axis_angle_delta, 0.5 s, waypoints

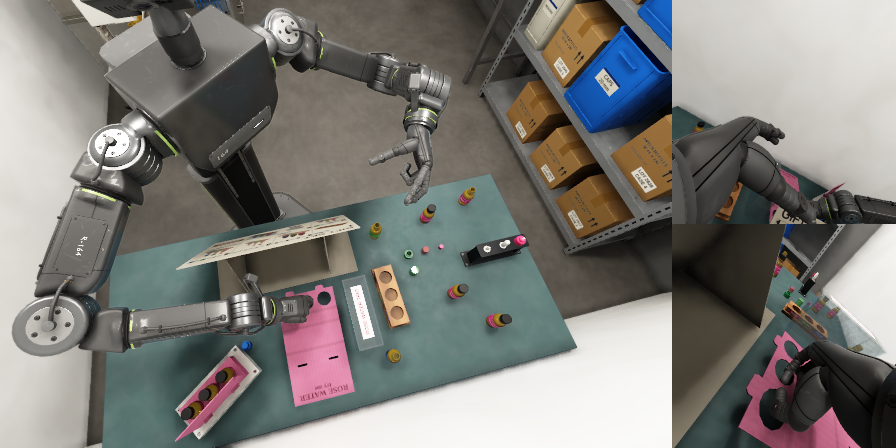R 456 -200 32, -4 3 -100, 67 74 0, 2, tips 15 28 90, 16 47 92, 5 38 53, -9 35 48, -18 35 43. L 493 74 361, -21 -94 -27, -98 21 5, 81, tips 13 11 103, 20 -89 104, 5 -89 105, -8 -34 56, -18 -32 50. Base. Camera 603 -211 853, -25 28 -93, 77 64 -1

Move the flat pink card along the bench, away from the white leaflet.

right position: 0.3 -0.5 4.0; rotation: 0.67 0.74 -0.02 3.0; gripper: 0.0; thumb: 0.1 0.9 -0.4; index: 0.1 -0.9 -0.5; middle: 0.0 0.0 0.0; ring: 0.0 0.1 -0.1; little: 0.0 0.0 0.0
left position: 0.0 0.0 0.0; rotation: -0.23 -0.93 0.27 0.1; thumb: 0.0 0.0 0.0; index: 0.0 0.0 0.0; middle: 0.0 0.0 0.0; ring: 0.0 0.0 0.0; little: 0.0 0.0 0.0
base: 0.0 0.0 0.0
